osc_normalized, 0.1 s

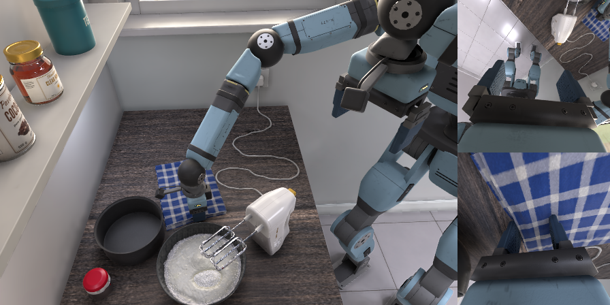R 720 -408 16, -1 -1 -100, -36 -93 1, 52. L 588 -43 530, 0 0 -100, 0 -100 0, 94. Camera 982 139 842, -41 -58 -70, -81 59 -2

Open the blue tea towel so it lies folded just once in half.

[0.007, 0.000, 0.000, 0.000, 0.000, 0.000, -0.02, 0.000, 0.000, 0.000, 0.000, 0.000, 0.000, -1.00]
